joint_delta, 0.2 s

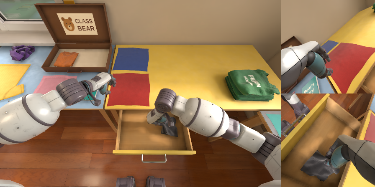R joints 49 41 -59 122 43 -91 -25, 424 -129 700, 0 -53 -85, 1 85 -53, 0, tips 21 43 153, 30 60 154, 8 59 153. L joints 38 58 -38 131 22 -51 40, 586 178 843, 24 -11 -96, -88 39 -26, 30, tips 21 -33 153, 30 -83 155, 6 -83 154. Torso joints 466. Base. Head 0 58. Camera 193 0 1410, 53 0 -85, 0 -100 0

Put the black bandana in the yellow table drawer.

R504479489480486495501500t505535485i497478489m500493496 L500500500500500501500499t500500500m500499500 B500500500
